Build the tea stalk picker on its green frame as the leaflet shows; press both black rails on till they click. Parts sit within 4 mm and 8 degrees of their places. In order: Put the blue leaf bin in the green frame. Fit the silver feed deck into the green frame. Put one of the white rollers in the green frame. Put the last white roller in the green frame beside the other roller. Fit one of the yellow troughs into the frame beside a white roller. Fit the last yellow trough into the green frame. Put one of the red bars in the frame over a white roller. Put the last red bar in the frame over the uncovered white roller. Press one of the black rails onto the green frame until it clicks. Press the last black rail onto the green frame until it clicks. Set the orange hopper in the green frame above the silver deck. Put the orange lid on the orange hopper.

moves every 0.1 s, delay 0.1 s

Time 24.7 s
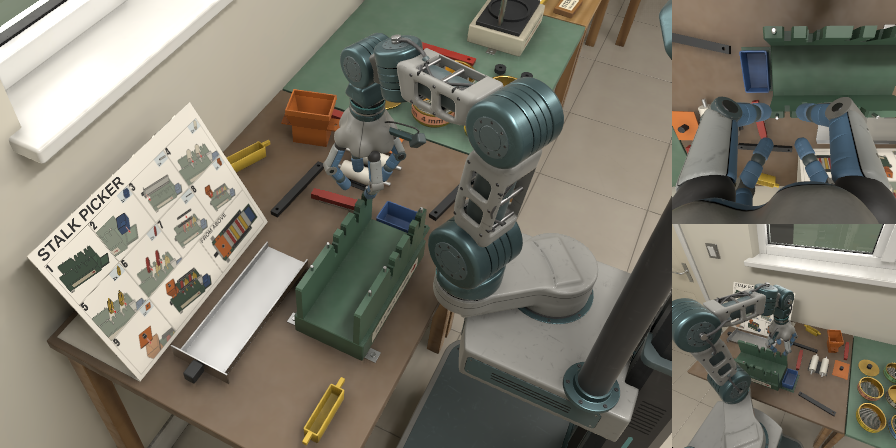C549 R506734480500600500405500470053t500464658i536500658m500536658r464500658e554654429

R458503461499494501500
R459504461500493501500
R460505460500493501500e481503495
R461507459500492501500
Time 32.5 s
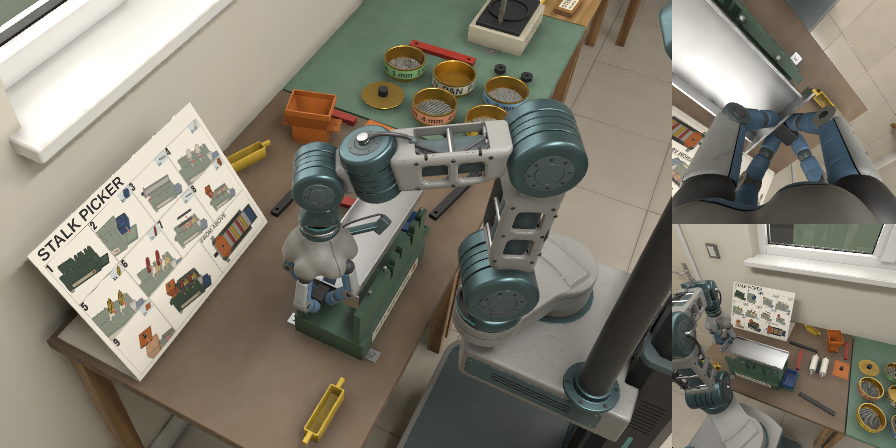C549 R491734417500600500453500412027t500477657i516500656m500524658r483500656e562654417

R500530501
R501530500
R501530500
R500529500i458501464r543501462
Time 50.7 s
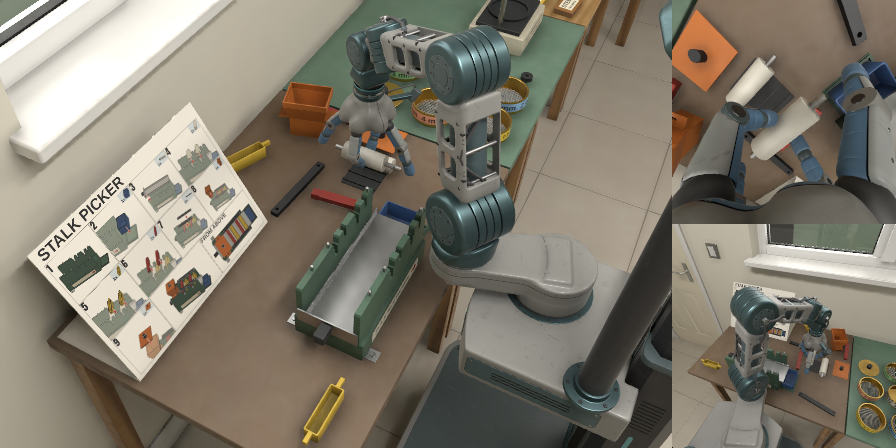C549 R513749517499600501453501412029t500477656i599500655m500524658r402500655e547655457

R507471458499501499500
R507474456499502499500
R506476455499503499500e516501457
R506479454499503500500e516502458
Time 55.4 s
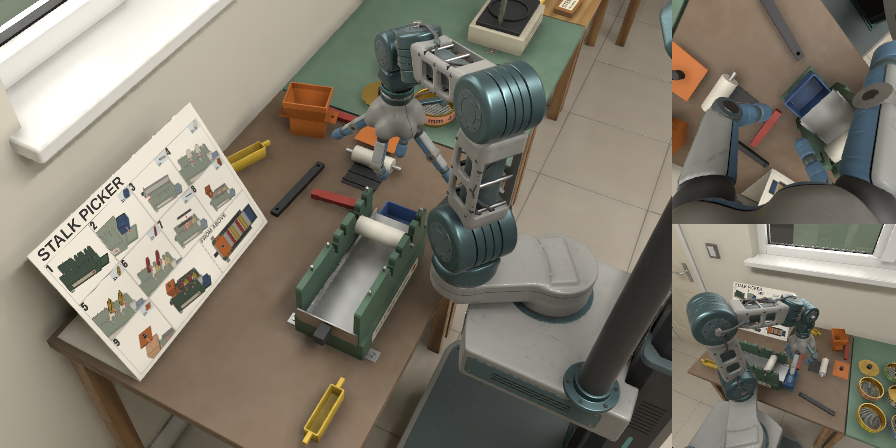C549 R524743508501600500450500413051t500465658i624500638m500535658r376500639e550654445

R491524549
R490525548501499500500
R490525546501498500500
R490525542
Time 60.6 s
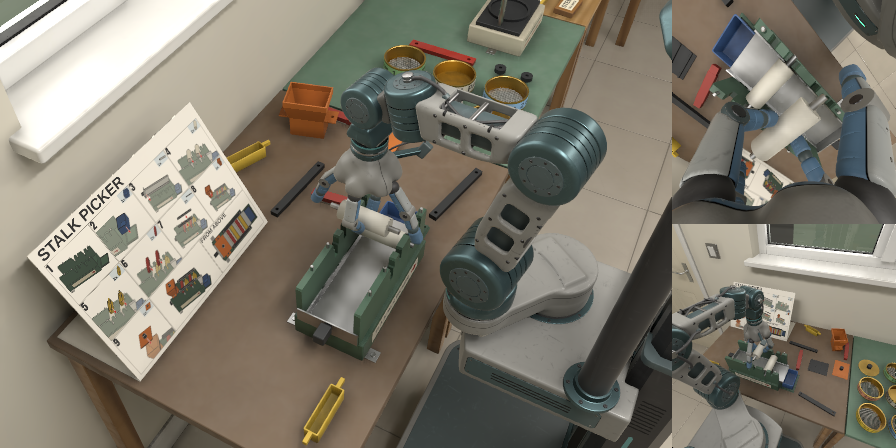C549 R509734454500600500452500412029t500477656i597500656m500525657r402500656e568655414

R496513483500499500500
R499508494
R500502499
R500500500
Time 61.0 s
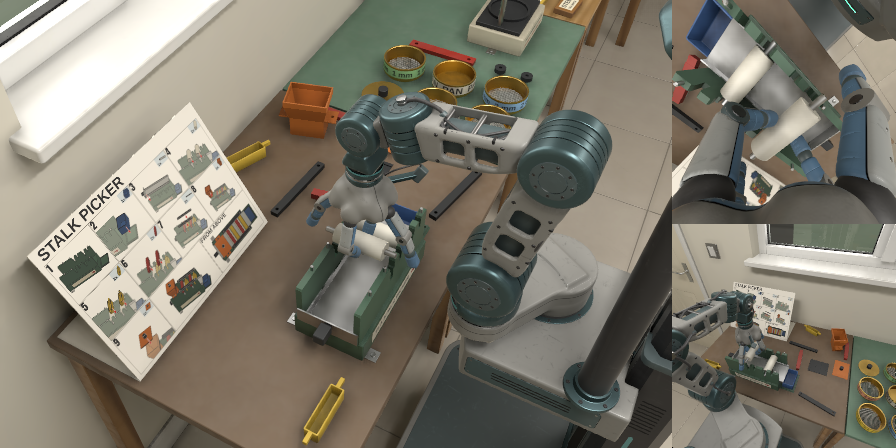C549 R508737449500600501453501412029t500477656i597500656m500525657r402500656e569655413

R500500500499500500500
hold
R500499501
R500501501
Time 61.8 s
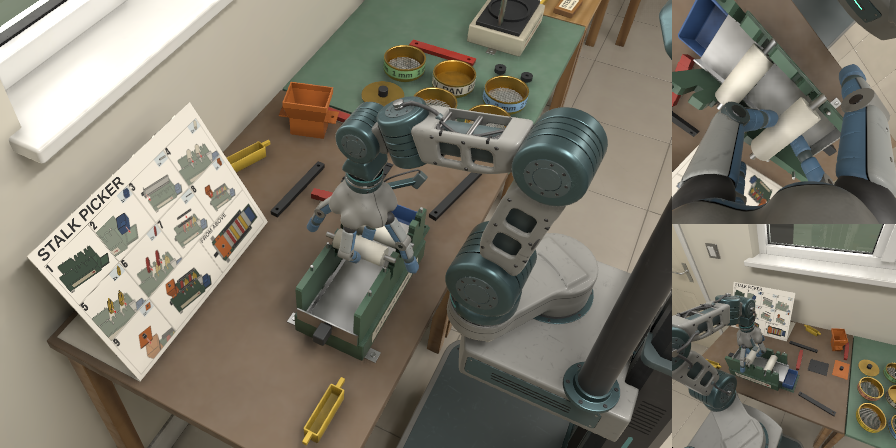C549 R508745450500600500453500412029t500477656i597500656m500525657r402500656e567655415

R500522500
R500515500
R500510500
R501508500
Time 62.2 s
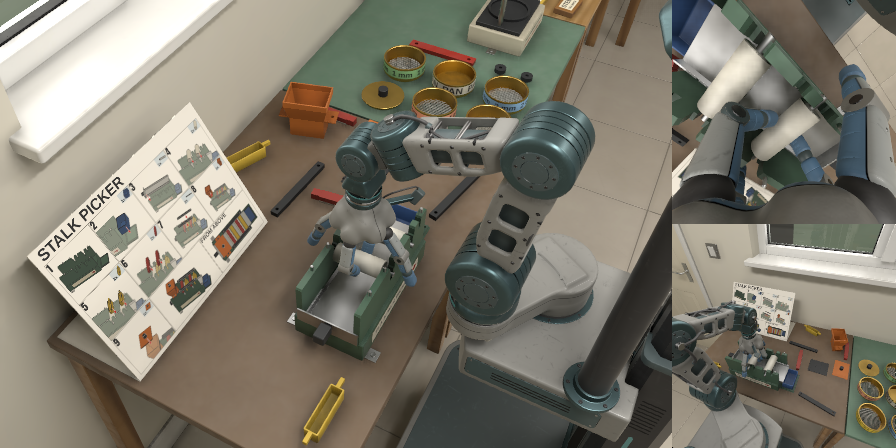C549 R508752449500600500453500412029t500477656i597500656m500525657r402500656e564654417

R500504501
hold
R500500500
hold
Rt500516492m500472484
Rt500506498m500490496
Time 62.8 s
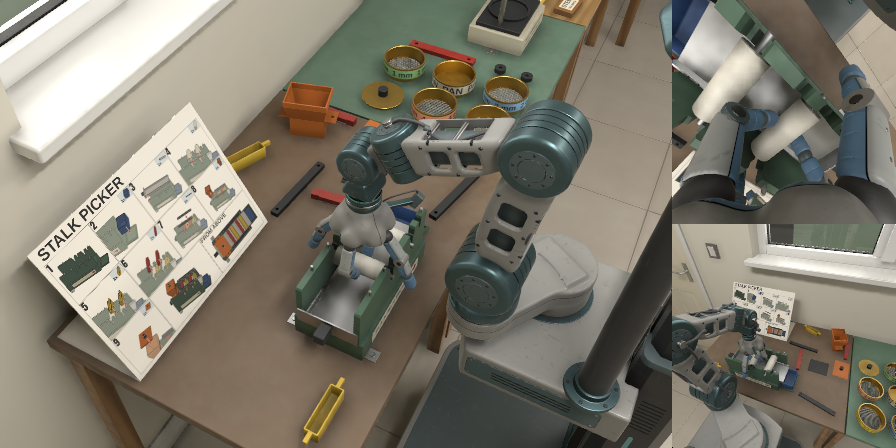C549 R508753450500600500453500412031t500476657i597500656m500525657r402500656e563654417

Rt500499500m500501500
Rt500497500m500503500
Rt500495500m500505500
Rt500492500i513500493m500507500r487500493
Rt500493501i516500490r482500489
Ri515500491m500503500r482500489
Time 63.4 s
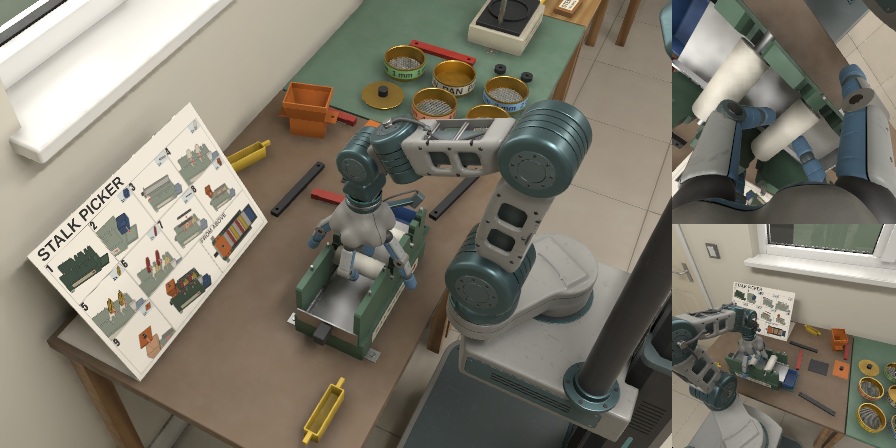C549 R508753450500600500453500412044t500469657i603500653m500532657r397500653e563654417

R500499500i514500490r485500489
R500491500i512500491
R500482500i509500492r493500494
R500476500
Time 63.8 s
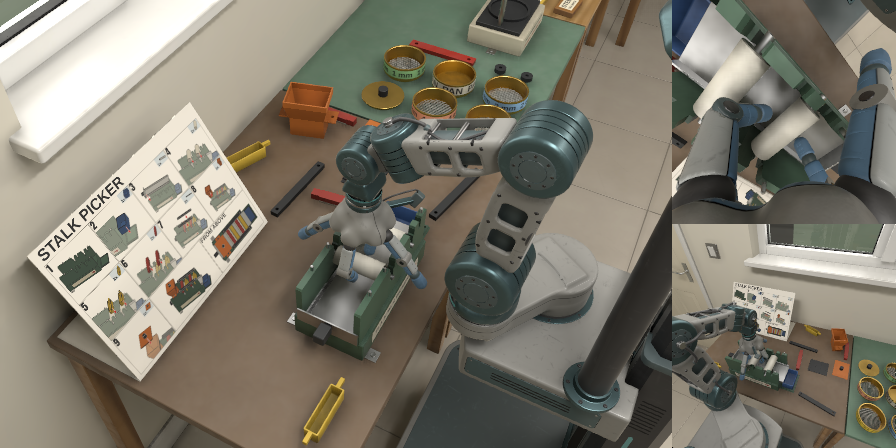C549 R509751450500600500453500412048t500466657i620500642m500533657r379500641e565655416

R500473500i503500497
R500475501e506501492
R500480500r499500499
R500489500
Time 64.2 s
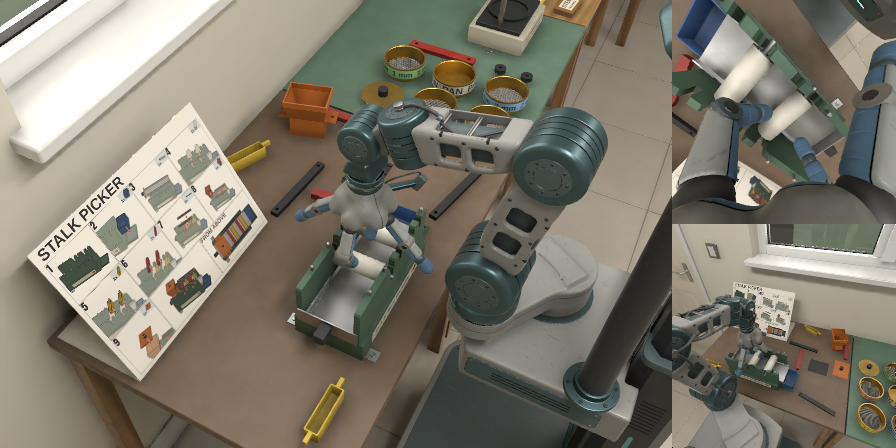C549 R509740450500600500453500412048t500466657i624500638m500533657r377500639e568655413

hold
hold
hold
Rm500501500
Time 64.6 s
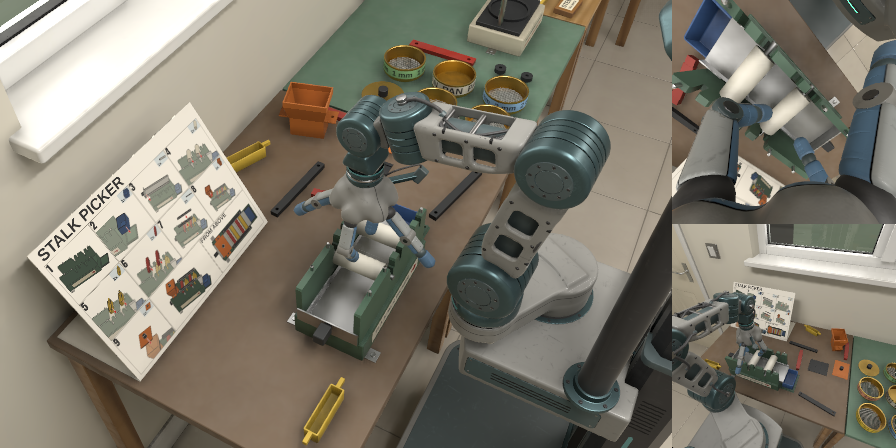C549 R509739450500600500453500412048t500466657i624500638m500533657r376500638e568655413

Rt500491503i496500503m500509503r504500504
Rt500472506i487500511m500528506r513500511
Rt500457503i477500516m500547503r524500516
Rt500452497i474500516m500550498r526500516
Rt500466494m500536494r520500510
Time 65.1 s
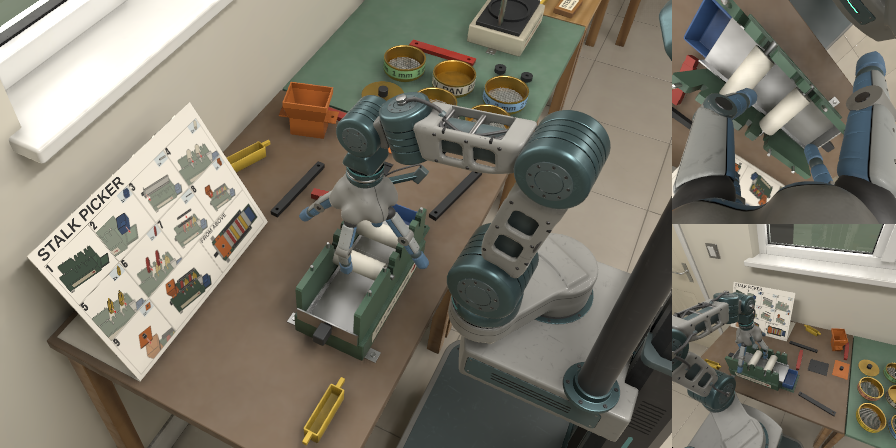C549 R509739450500600500453500412131t500424662i604500653m500574662r396500653e568655413

Rm500519495
hold
hold
R499490496500499500500t500506500i493500500m500495500r506500500
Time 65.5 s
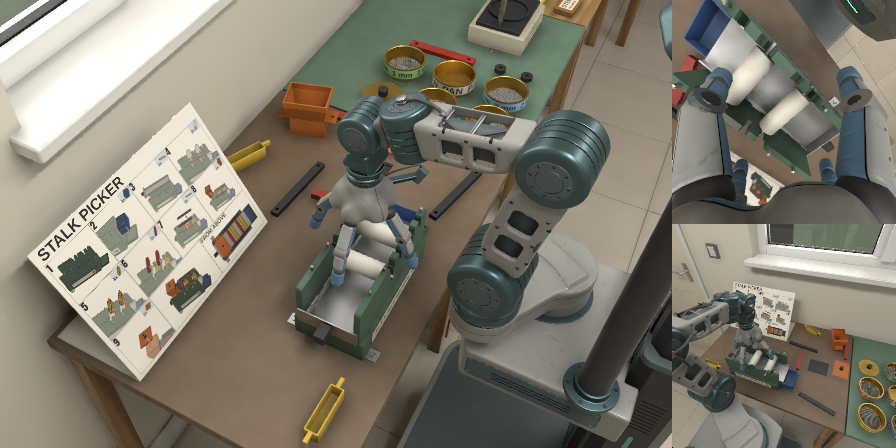C549 R509739450500600500453500412161t500407657i594500658m500593658r407500657e568655413

R497482490500497500500t500512500i487500500m500488500r512500500
R493482478500493500500t500512500r512500500
R490489467500490500500t500511500i490500500m500490500r511500500
R489498460500488500500t500512500i489500500m500490500r511500500
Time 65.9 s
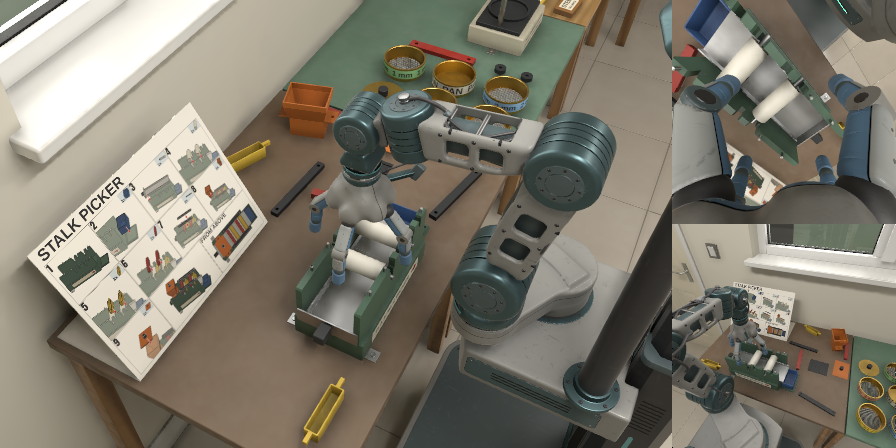C549 R506732441500600500461500408142t500420658i581500658m500581658r420500658e571655412

R489506459500487500500t500512500i489500500m500489500r511500500
R490512460500486500500t500511500i489500500m500490500r511500500
R490516461499485500500t500512500i490500500m500490500r511500500
R492519462499485500500t500512500i489500500m500490500r511500500
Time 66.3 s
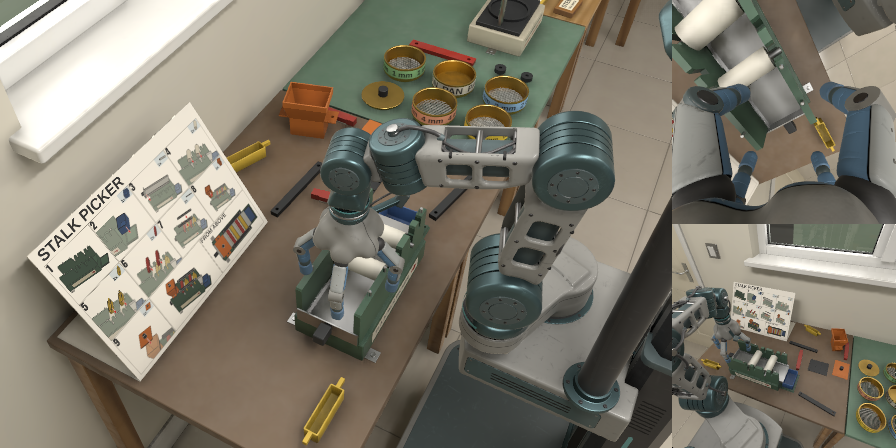C549 R501736424501600501481501402115t500435658i569500658m500569658r432500658e570655412

R492521464499486501500t500512500i489500500m500490500r511500500
R492523464499486501500t500512500i489500500m500490500r511500500
R492524465499485501500t500512500i489500500m500489500r512500500
R492523465500485500500t500512500i489500500m500489500r512500500
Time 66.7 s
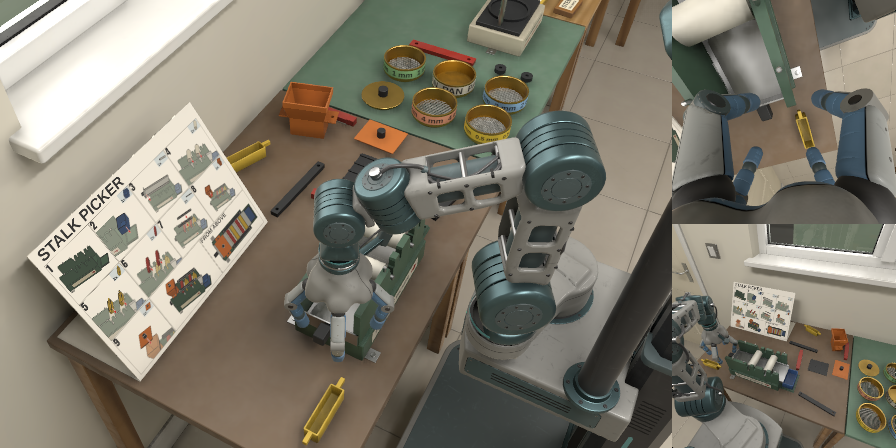C549 R498746408500600500503500400088t500450658i556500658m500557658r445500658e564654411

R492522464500486500500t500507500i488500500m500488500r512500500e481501488
R492521463499487501500t500506500i487500500m500487500r512500500e481503486
R492520465499488501500i494500500m500489500r506500500
R493517472500490501500i494500499m500493499r505500499
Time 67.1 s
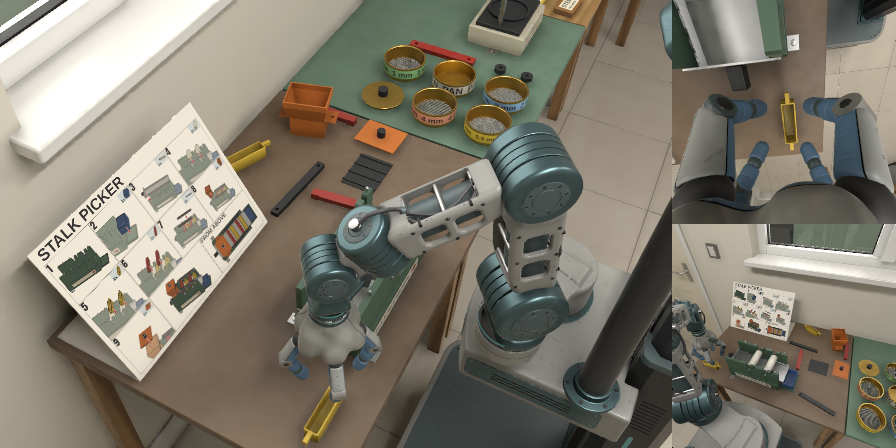C549 R494756392501600500522500403065t500459658i543500658m500543658r458500658e555655406

R494513480500493501500t500504499i495500499m500495499r505500499
R497507490t500501500i497500500m500498500r502500500
R499502498499499500500m500499500
hold
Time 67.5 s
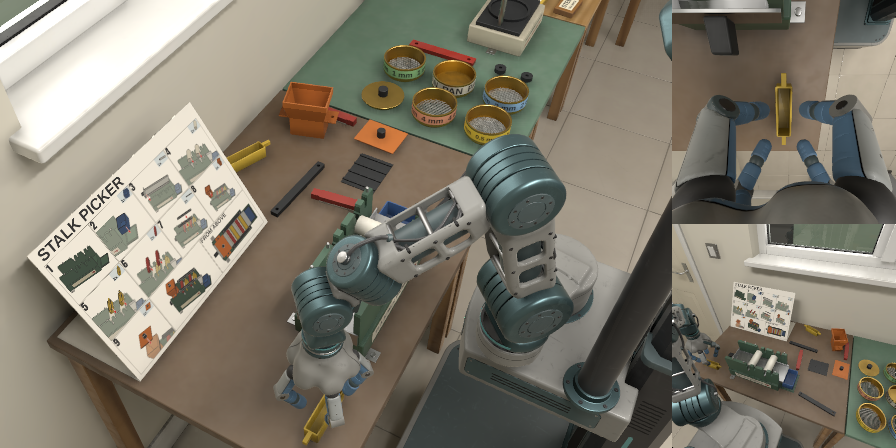C549 R492759387500600500529500404059t500461657i540500658m500539658r461500657e552656403

hold
R500506500
R500513500
R500519501
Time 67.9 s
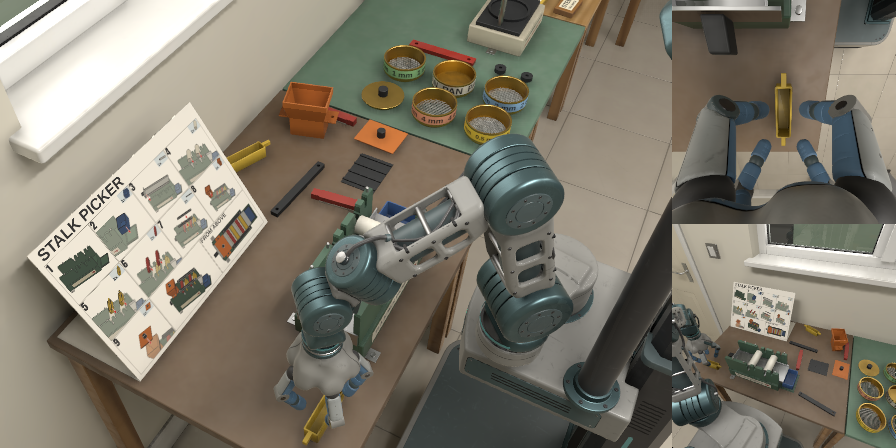C549 R492762387500600500529500404059t500461658i540500658m500539658r461500658e550657403

R500522501
R500520501
R500514500
R501507500
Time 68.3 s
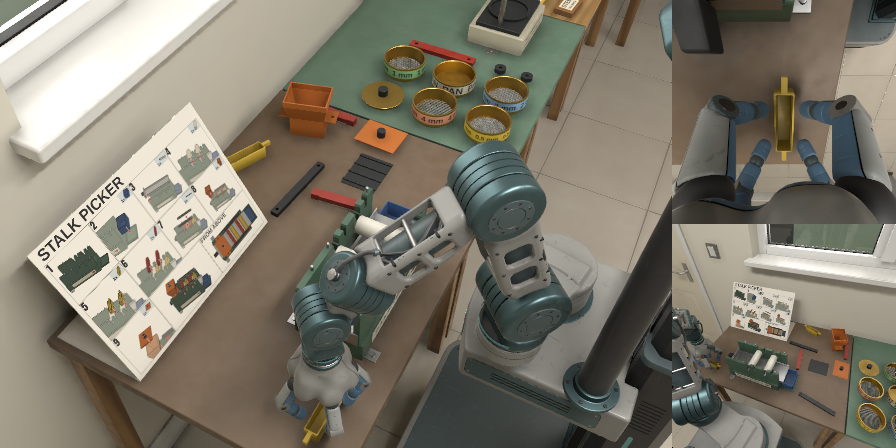C549 R492770387500600500529500404059t500461658i540500658m500539658r461500658e545658402

hold
hold
Rt500506500i493500500m500494500r506500500
Rt500512500i487500500m500488500r512500500
Rt500513500i487500500m500488500r512500500
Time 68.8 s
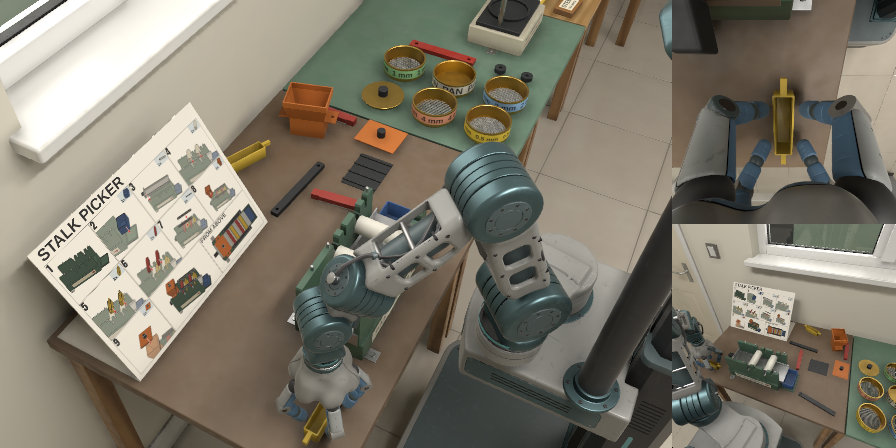C549 R493771387500600500529500404054t500464658i537500658m500537658r463500658e545658402

Rt500502499i496500499m500497499r503500499
Rt500503498i492500497m500493497r507500497
Rt500507496i487500493m500488494r512500494
Rt500510496i484500493m500485494r515500494
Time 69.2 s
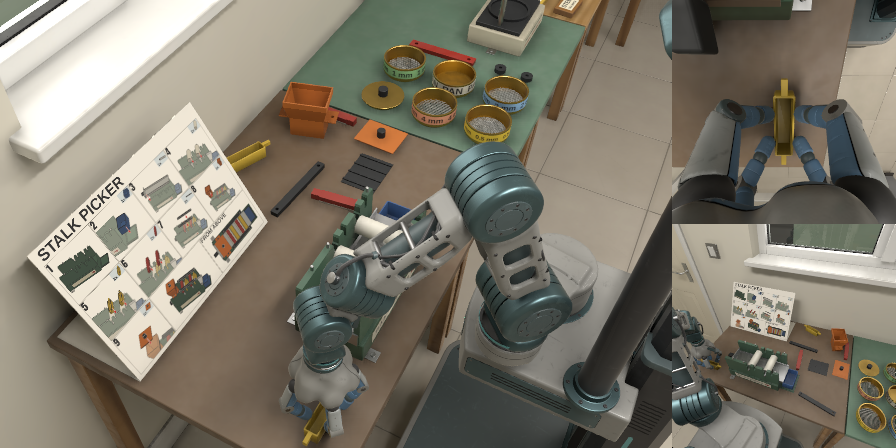C549 R492771387500600500529500404041t500470657i530500658m500530657r470500657e545658402

Ri486500494m500487495
Rr513500495
hold
Rt500508497
R500499500
R500490500
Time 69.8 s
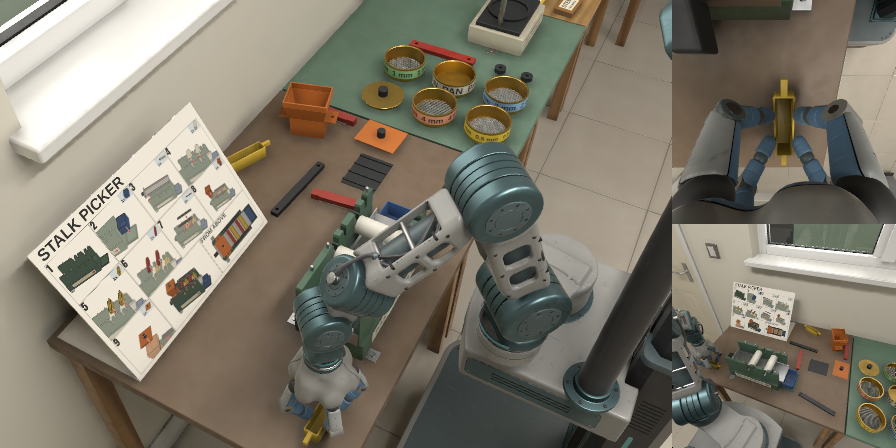C549 R493771387500600500529500404039t500471656i529500657m500529657r471500657e545658402

R500478501500501500500
R503465505500504500500
R507456508500508500500
R511454513500513500500e535493507
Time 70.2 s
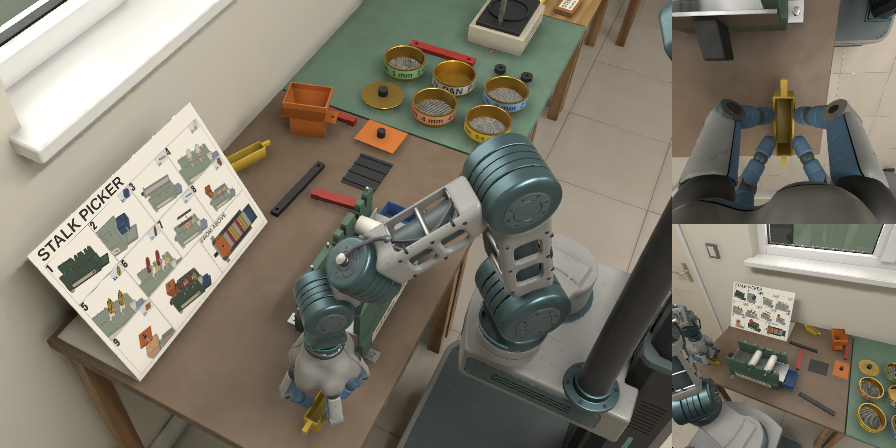C549 R494757389500600500523500403039t500471656i529500657m500529657r471500657e554655405

R514457517500516500500
R516463519500517499500
R515469521500518499500
R515474522500519499500
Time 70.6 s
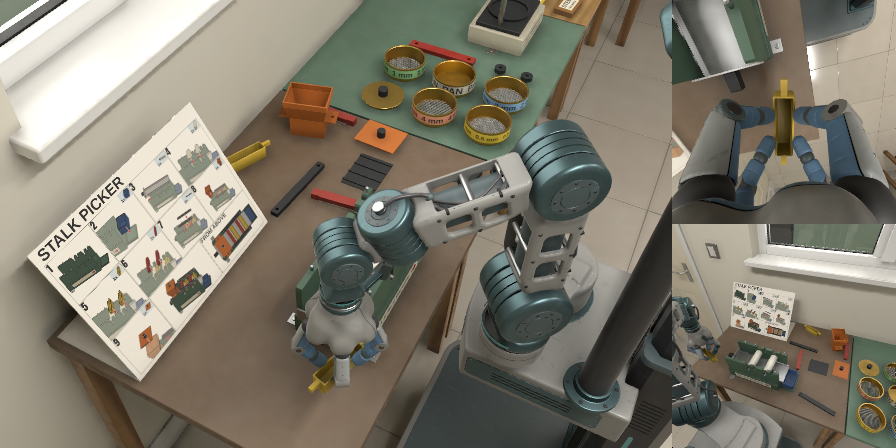C549 R500741397499600500498500400039t500471656i529500657m500529657r471500657e569654408

R515476522501518499500
R514478523501518499500
R513481525500518499500
R513483528500518499500
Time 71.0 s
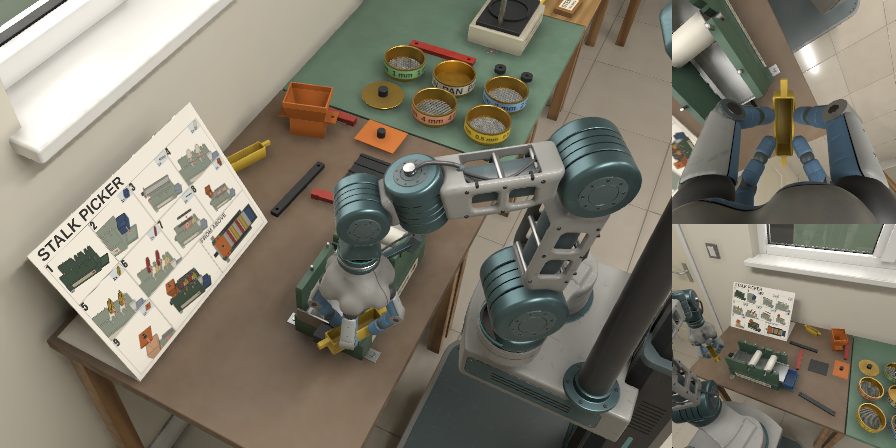C549 R506731406500600500471500404039t500471656i529500657m500529656r471500657e578655409

R512484531500518499500
R510486533500518500500
R508488537501518500500
R507491542501518499500e497502494
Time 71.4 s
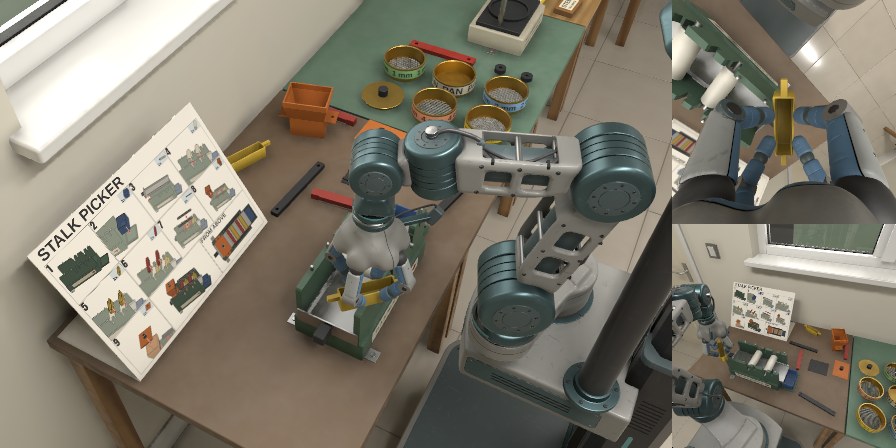C549 R511725421499600500447499415039t500471656i529500657m500529657r471500657e582657408

R506495545500518499500e492501494
R506499548500518499500
R506502552501518500500
R507506552501518500500i487499495r513499495
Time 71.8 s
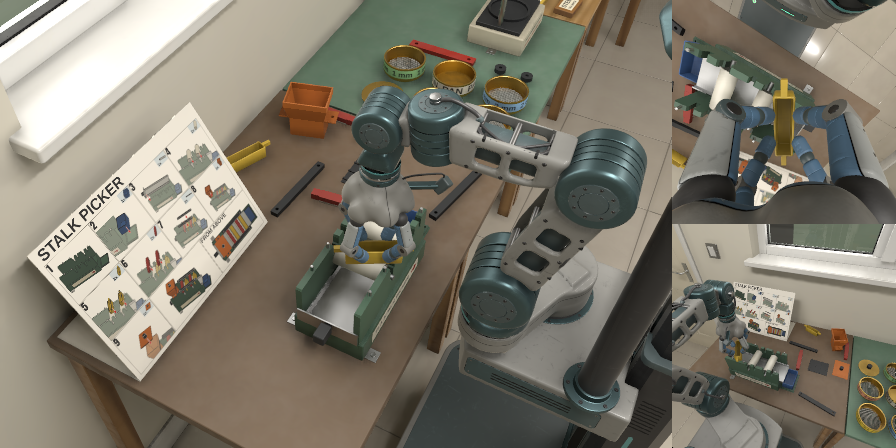C549 R514724441500600500426500433039t500471656i529500657m500529656r471500657e577657407

R509507550501518500500i487499495r513499495
R510509549500518500500i487499495r513499495
R512510548500517500500i487499495r513499495
R512511546501517499500i487499495r513499495
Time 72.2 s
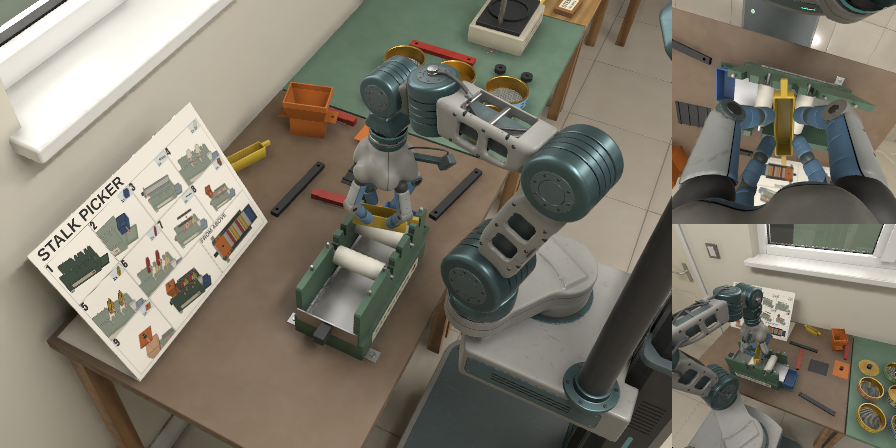C549 R518728462500600499411499454039t500471656i529500657m500529657r471500657e568657411

R512511541501516499500i487498495r513498495
R509513528501512500500i487498495r513498495
R505513516501506500500i487498495r513498495
R502508506501502500500i487498495r513498495
